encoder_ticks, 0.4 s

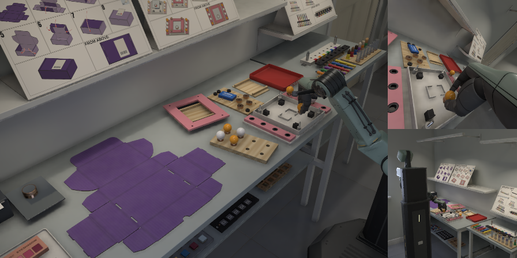R joints 67 3 136 -50 -106 39, 87 -429 891, -19 -19 -96, -69 -67 27, 11, tips 20 35 148, 21 76 150, 8 54 76, -13 51 67. Torso joints 534. Base. Camera 1216 152 1623, -57 -59 -57, -71 71 -2
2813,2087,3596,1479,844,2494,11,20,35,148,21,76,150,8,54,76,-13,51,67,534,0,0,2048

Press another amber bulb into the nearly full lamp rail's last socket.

2965,2067,3615,1498,869,2471,0,23,61,139,25,50,140,8,54,76,-13,51,68,534,0,0,2048
